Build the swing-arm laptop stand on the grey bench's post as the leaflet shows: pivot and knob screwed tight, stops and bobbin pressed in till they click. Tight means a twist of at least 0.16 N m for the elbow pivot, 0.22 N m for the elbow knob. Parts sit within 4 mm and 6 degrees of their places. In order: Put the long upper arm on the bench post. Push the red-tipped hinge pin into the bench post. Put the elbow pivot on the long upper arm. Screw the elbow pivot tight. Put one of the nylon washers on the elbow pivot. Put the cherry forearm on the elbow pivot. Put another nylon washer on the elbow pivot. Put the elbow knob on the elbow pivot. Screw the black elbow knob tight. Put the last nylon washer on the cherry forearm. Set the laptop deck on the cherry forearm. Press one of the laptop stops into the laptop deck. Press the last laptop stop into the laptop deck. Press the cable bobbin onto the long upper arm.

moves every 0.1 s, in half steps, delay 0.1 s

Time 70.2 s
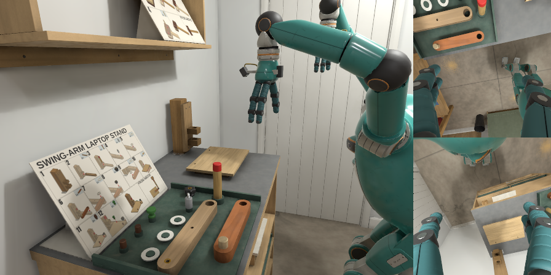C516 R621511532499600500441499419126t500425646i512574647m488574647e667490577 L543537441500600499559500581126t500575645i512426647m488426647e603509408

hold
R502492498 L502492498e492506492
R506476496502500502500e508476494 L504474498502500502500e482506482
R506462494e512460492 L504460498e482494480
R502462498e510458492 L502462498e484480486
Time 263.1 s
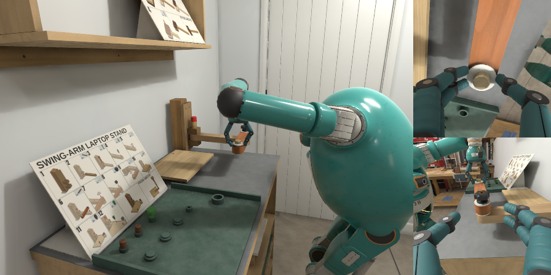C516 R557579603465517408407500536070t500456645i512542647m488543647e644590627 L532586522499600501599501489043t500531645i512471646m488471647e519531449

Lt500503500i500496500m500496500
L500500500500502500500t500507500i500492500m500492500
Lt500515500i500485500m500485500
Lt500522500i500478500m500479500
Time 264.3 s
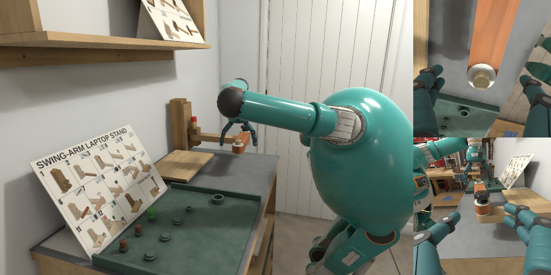C516 R557579603465517408407500536070t500456645i512542647m488543647e644590627 L532586522499600501599501487125t500571645i512430646m488430647e519531449

R496494495502504499500t500489500i500512500m500512500 L500488500
R489486489503508497500t500484500i500520500m500519500 L500474500
R482472482508516493500t500478501i500520500m500524500 L495458498
R471462471511522489500t500485501i500517500m500516500 L488448496502498499500
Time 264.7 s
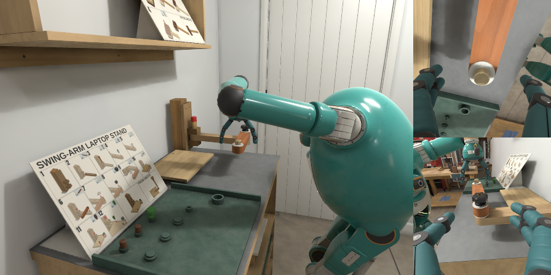C516 R555576601459521411409501542105t500439646i512561647m488562647e645588628 L531581522499600501599501487125t500572646i512429647m488430646e519529449

R458454461512530487500t500491500i500510499m500509499 L474456495505488496500
R446454453515536483500t500494499 L460476492509476494500
R438460449514538481500t500496499m500501500 L448494489510470494500
R433470447513540480500t500498499 L441502487513468495500
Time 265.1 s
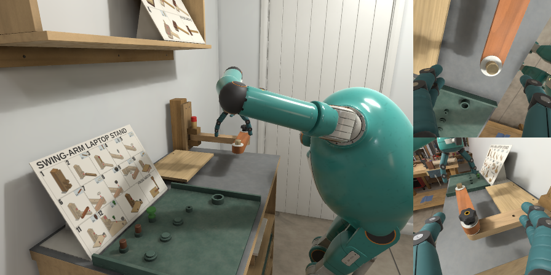C516 R544567591442536426423506563125t500428646i512571647m488570646e645579632 L523575520502600507600498502125t500572646i512429647m488430646e520528444

R427484448511540478500 L436506487513466495500
R425492448511538478500 L436506487513466495500
R423500449509538479500 L439508488514466497500e504508466
R421506450508538477500 L440508490514466498500e504506468
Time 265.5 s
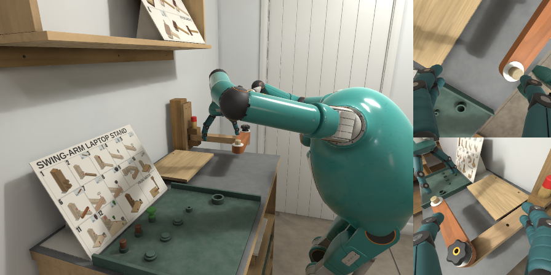C516 R527566580431551448445511583125t500428645i512571646m488570647e632566632 L510576518503598517596492528125t500572646i512429647m488430646e520530436

R421512454505538476500 L440510490515466500500e504506472
R419518460504540477500 L439514492515466500500
R421524465503540475500 L438514495515466500500
R423534471501540476500 L438518495516464502500
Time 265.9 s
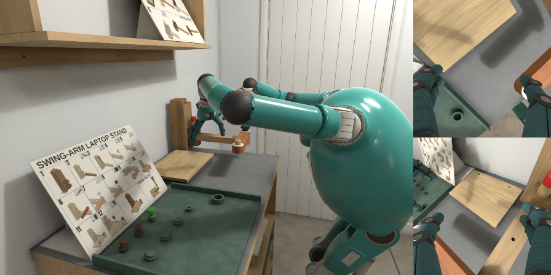C516 R510570572430564469474517595125t500428645i512571646m488570647e611559624 L496579516497596528586488550125t500572646i512429647m488430646e521533431

R425542479499540477500 L432524497517460504500
R427548484498540475500 L425530500517454506500
R428554493497540476500 L422536504520452507500
R429560496495538478500 L421538506521452509500
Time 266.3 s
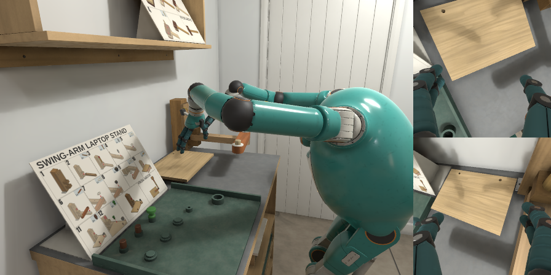C516 R494580569437576488506521598125t500428645i512571646m488570647e593557610 L479585516483591537565482574125t500572646i512429647m488430646e521537428

R440558501494534481500 L425538507517454510500e497514503
R451550502494530485500 L430536509515456511500
R467536503495520489500 L448528510511466511500
R481524501497512493500 L468520506507478508500
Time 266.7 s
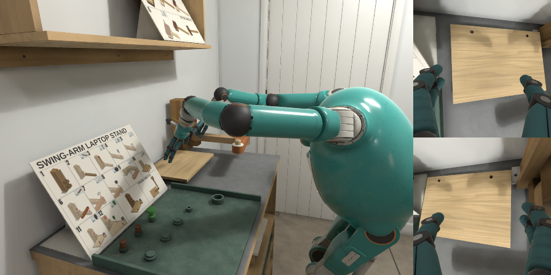C516 R483591569445583497529523593125t500428645i512571646m488570647e583558597 L464592517465585538541477588125t500572646i512429647m488430646e520541430

R490510502 L486508502504490505500
R498502501500502500500 L496502502
R500500500 L501500502
hold
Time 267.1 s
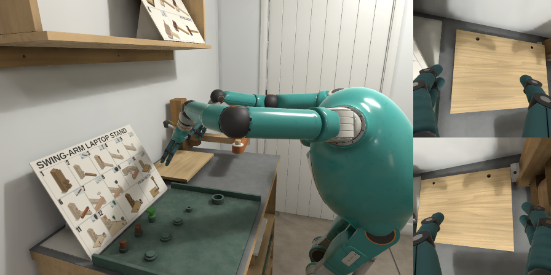C516 R482592569446584498532523592125t500428645i512571646m488570647e582558595 L462593518461584538537476590125t500572646i512429647m488430646e519541430

hold
Re502484506
Re504470509
Re504466509
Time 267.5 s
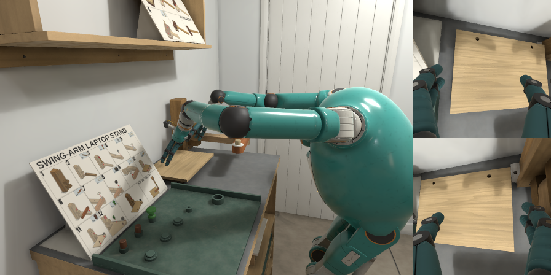C516 R482592569446584498532523592125t500428645i512571646m488570647e582555596 L462593518461584538537476590125t500572646i512429647m488430646e519541430

Re502466506
Re503470503
R500498500
hold
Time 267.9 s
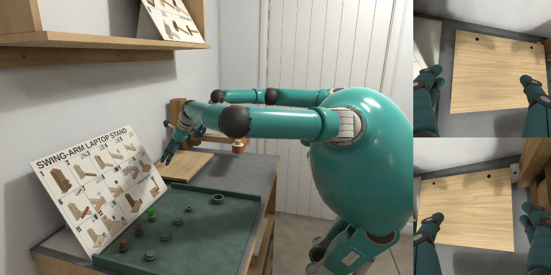C516 R482592569446584498532523592125t500428645i512571646m488570647e583549597 L462593518461584538537476590125t500572646i512429647m488430646e519541430

hold
hold
hold
R498510501 L498510501
R495524504500502500500 L495524504
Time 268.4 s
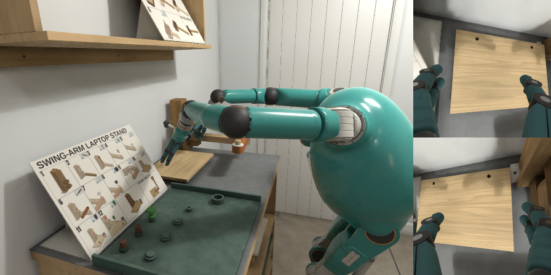C516 R482592569446584498532523592125t500428645i512571646m488570647e583549597 L462593518461584538537476590125t500572646i512429647m488430646e519541430

R490542506500504500500 L490544506
R485554506 L484558509
R487556505500502500500 L486558508500502500500
R489548505 L488550507
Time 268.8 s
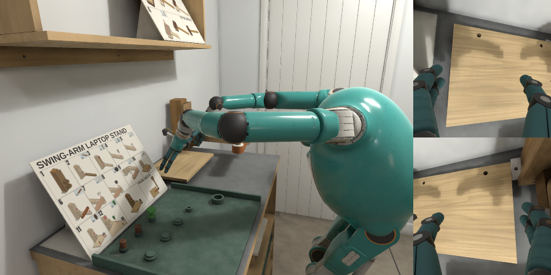C516 R479603571446584499534523591125t500428645i512571646m488570647e582555594 L459605519462584538538476590125t500572646i512429647m488430646e518547434

R488542503501502502500 L490544506
R490540502e495516489 L491542506e497514514
R490534502e495512489 L491534506
R493524503e496510491 L493524505
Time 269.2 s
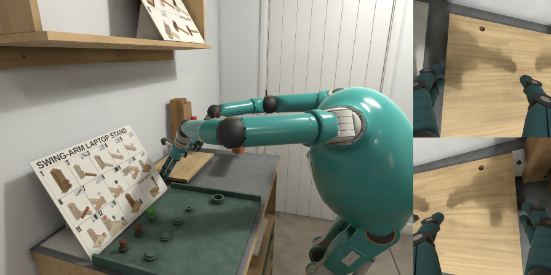C516 R477612571445584499535523591125t500428645i512571646m488570647e580559592 L457614521462584538538476589125t500572646i512429647m488430646e517551437

R498514501 L496514502
hold
hold
L502500499
hold
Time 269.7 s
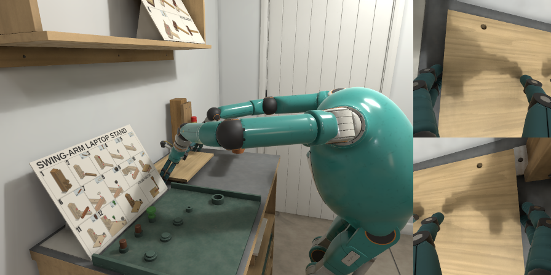C516 R476614571445584499535523591125t500428645i512571646m488570647e580560591 L456616521462584538538476589125t500572646i512429647m488430646e517552437

R498500494 L502500504
R495500489 L504500509
R495500487 L505500513
R495500487 L506498515
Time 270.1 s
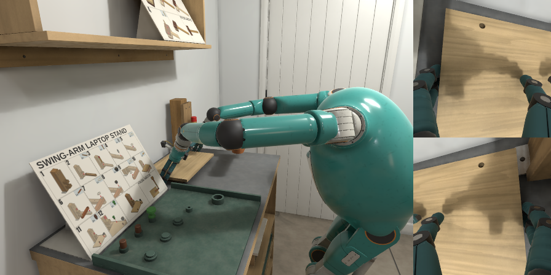C516 R476614570445584499535523591126t500428645i512571646m488571646e579560590 L457616522461584538538476590126t500572646i512429646m488429646e517552438

R494500485 L507498517
R495500487i500498501 L506498515i500503501m500504502
R497500486498498501500i500496502m500494502 L506498515i500505502m500506503
R497500486i500494502m500492503 L506498515i500507503m500509504
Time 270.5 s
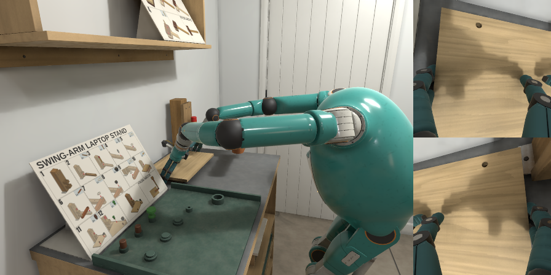C516 R475614569446584500535523591126t500428645i512575645m488577644e579560588 L457616523461584538538477590126t500572646i512425645m488423644e517552439

R497500486i500493503m500490504 L509496516i500508503m500511504
R496498484i500491503m500488504 L509498516i500510503m500513505
R495498483i500490503m500487504 L508498519i500511504m500515506
Ri500489504m500485505 Li500512504m500516506
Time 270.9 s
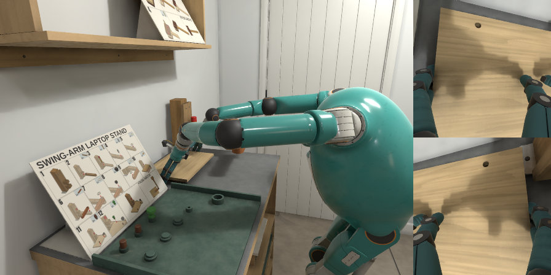C516 R475614569446584500535522591126t500428645i512576645m488578644e578560588 L457616524461584537537477590126t500572646i512424645m488422644e517552439

Ri500488504m500484506 Li500513504m500517506
Ri500487504m500483506 L509496518i500514504m500518506
Ri500486504m500481506 Li500515504m500519506
Ri500485504m500480506 Li500515504m500520506
Ri500485505m500479507 L510494520i500515505m500520507
R495488478i500484505m500479507 L511486521i500516505m500520506
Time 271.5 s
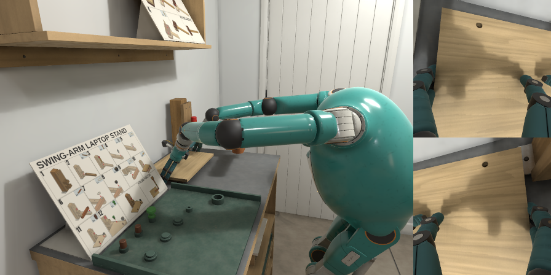C516 R475614569446584501535522591126t500428645i512574645m488575644e578560587 L457616523461584537537478590126t500572646i512426645m488426645e517552439

R497474477i500484505m500478507 L512472523m500521506
R497458476i500483505 L513456523i500516504
R498448473m500477506 L515448520i500517504m500521506
R501446471m500476506 L516446519m500521506
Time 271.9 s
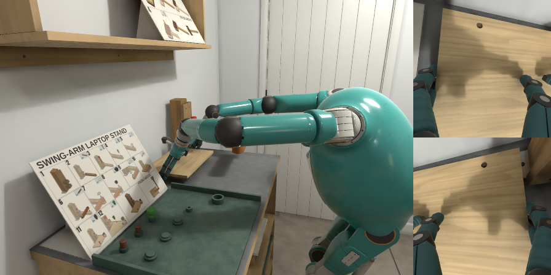C516 R475609570446584501536522591126t500428645i512573646m488575645e579559588 L458611523461585537537478590126t500571646i512427646m488427646e517551439

R503448471i500483504m500475506 L519446520m500521506
R505448470i500482504m500475506 L521446520i500517505m500521506
R508446471m500475506 L523444519
R515442468i500482505m500475506 L530440516m500522506
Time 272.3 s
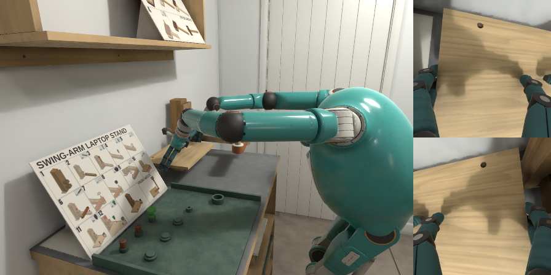C516 R477598569446584501536522591126t500428645i512572646m488573646e580553591 L460600522461585537537478590126t500571646i512428646m488428646e518545436

R521434466m500475506 L538432513504502500500i500518504
R527432465m500474506 L543430511
R533432465 L549432508m500522505
R537434463496496502500i500482504m500474506 L552434507502502499500
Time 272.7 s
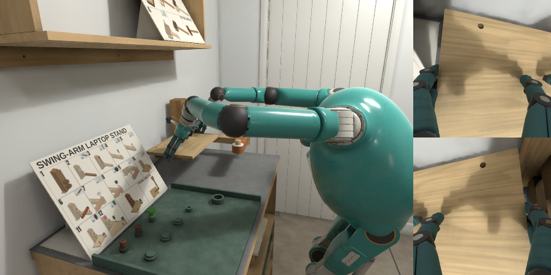C516 R483587568446584501536522591126t500428645i512571647m488572646e582548595 L465589520461584537536477590125t500571646i512429647m488429647e519541433

R539436463 L554436506
R544444460m500474505 L558442505
R550450458 L565450500504502500500
R556460456m500474505 L569462496
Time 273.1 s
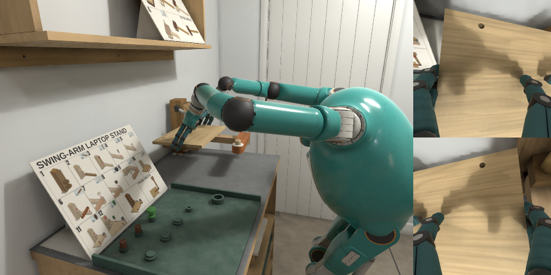C516 R492576565446584501536522591125t500428645i512570647m488571646e586542601 L475577517461584536536478591125t500571646i512430647m488430647e521535427

R556470456 L568472496
R543482461 L556480501
R528488467 L542486507m500520505
R513492473 L524492512
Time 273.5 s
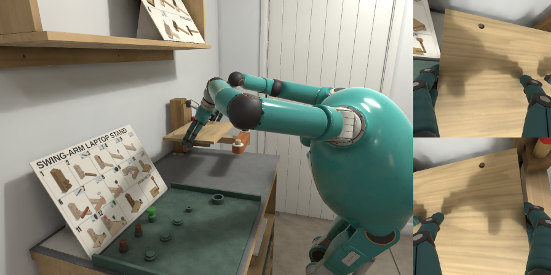C516 R504571560446584501535522591125t500428645i512570647m488570646e591540607 L487573513460584536536478591125t500571646i512430647m488430647e525532420

L515494516
Ri500484503
R497492477
Rm500475505 B499500500
Ri500485504 B491499500
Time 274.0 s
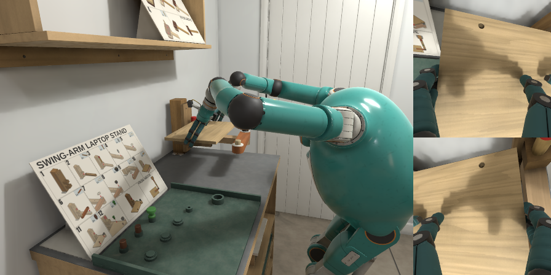C516 R504571560446584501535522591125t500428645i512570647m488570646e591540607 L487573513461584536536478591125t500571646i512430647m488430647e525532420

Rm500475506 Lm500519505 B478497500
B463496500
R509486475497496503500i500485504 L520486513 B451495501
B446494501
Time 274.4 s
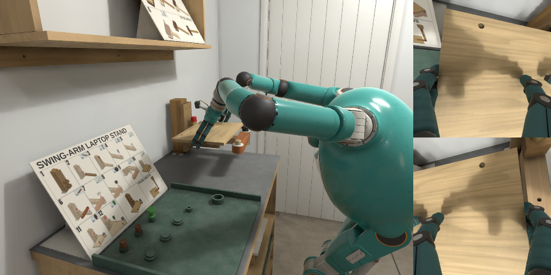C516 R515572556446584500535522591125t500428645i512570647m488571647e599540604 L497574509461585536536478591125t500571646i512429647m488430647e533532417

B446494501
R494496481m500474505 B451495500
B462496500
B477497500
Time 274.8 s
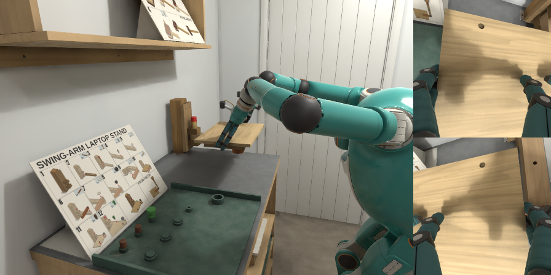C516 R539571546446584500535522591125t500428645i512570647m488571647e624540594 L522573499460584536535477591125t500571646i512429647m488429647e558532406

Rm500474505 B491499500
Ri500486503
hold
hold
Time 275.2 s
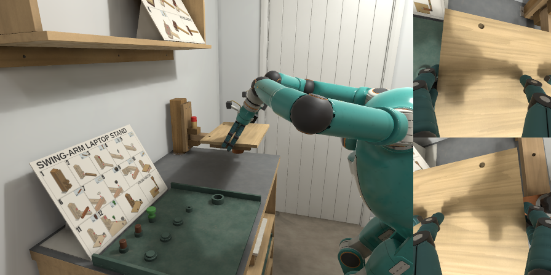C516 R540572546446584500535522591125t500428645i512570647m488570647e627540593 L523573499461584536535477591125t500571646i512429647m488429647e561532405

hold
hold
hold
hold
